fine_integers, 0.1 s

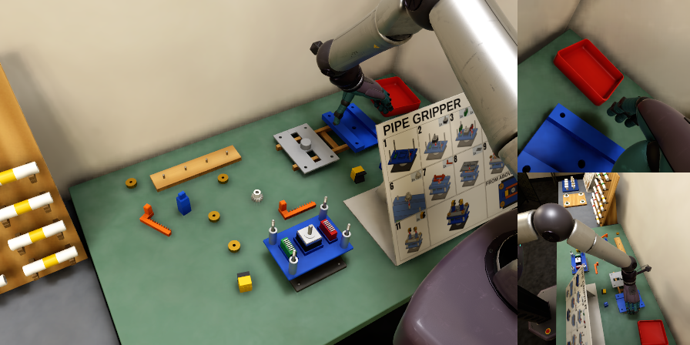R 602 -326 65, -1 0 -100, -18 -98 0, 96, tips 15 -19 119, 21 113 120, 4 113 121, -12 114 118, -28 111 98. Camera 64 433 807, 53 -43 -73, -63 -78 0
60249,-32578,6539,-31282,2769,83,9600,1473,-1940,11901,2099,11277,12005,398,11289,12109,-1249,11375,11800,-2839,11072,9761

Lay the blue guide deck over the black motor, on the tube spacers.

60306,-32624,6258,-31295,2787,41,9600,1484,-1952,11853,2080,11326,12003,399,11308,12105,-1245,11371,11804,-2837,11059,9771
